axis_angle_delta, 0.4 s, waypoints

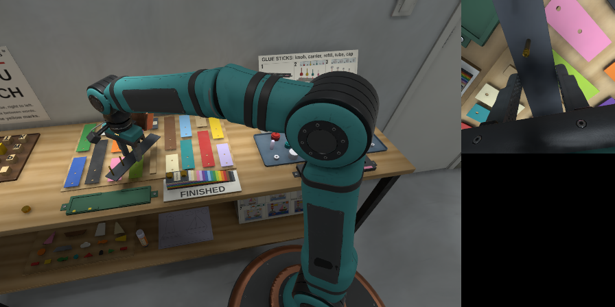R 540 485 865, 1 0 -100, 65 76 0, 43. Camera -89 344 1448, 67 -21 -71, -27 -96 2

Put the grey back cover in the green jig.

position: -7.6 7.1 -1.6; rotation: 0.01 0.01 -1.00 40.7; gripper: 3.8
